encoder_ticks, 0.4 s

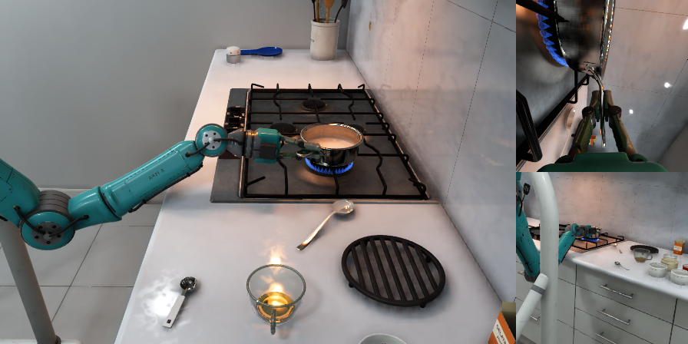R joints -19 27 89 -30 -37 108, 1114 204 992, 99 2 -12, 11 16 98, 5. Camera 993 -703 1462, -1 86 -50, 100 1 0
1834,2361,3057,1705,1628,3274,5

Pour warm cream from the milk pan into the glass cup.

1834,2360,3056,1704,1630,3278,0
